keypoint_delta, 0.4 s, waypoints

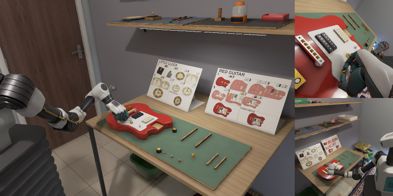R -204 667 1166, 1 100 1, 89 0 -45, 5, tips 16 32 107, 18 60 108, 7 45 63, -10 43 56, -22 42 51. Base. Camera 1504, -3 41 91, 100 8 0

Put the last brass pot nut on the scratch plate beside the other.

R501502500493500502505500496t501496500i499505500m500500502r500500501l501500500 B500500500
